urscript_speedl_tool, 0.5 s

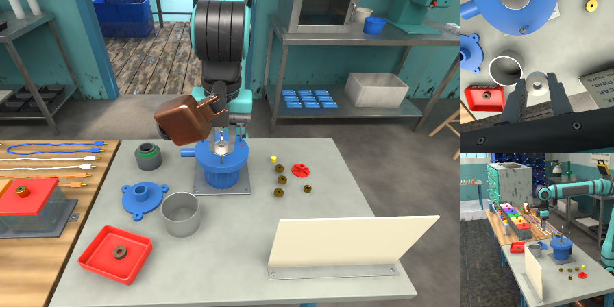R -12 341 410, 0 100 -1, 100 0 -6, 28. Camera 582, 1 66 75, 100 -2 0

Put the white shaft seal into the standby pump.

speedl(in_tool([0.189, -0.039, 0.057, 0.00, 0.01, 1.44]), a=5)
rq_move(216)
